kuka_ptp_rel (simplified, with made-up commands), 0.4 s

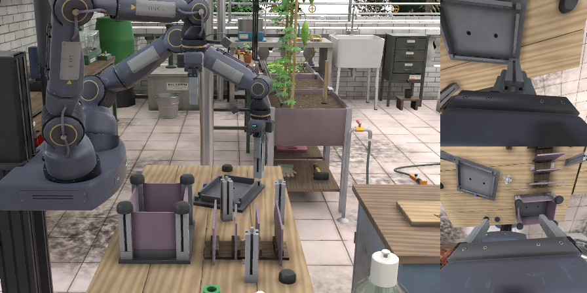R joints -15 13 8 90 -20 85 26, 415 -162 379, 0 0 -100, 0 -100 0, 110. L joints -11 60 -3 61 -19 64 -3, 616 117 126, 0 0 -100, 37 93 0, 30. Torso joints 581. Base. Camera 486 -1600 673, 0 96 -29, 100 0 0

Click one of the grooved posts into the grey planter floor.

L: PTP_REL {A1 0.47, A2 1.17, A3 -0.12, A4 0.11, A5 -0.11, A6 -1.38, A7 -0.03}
L: GRIP(1.5)
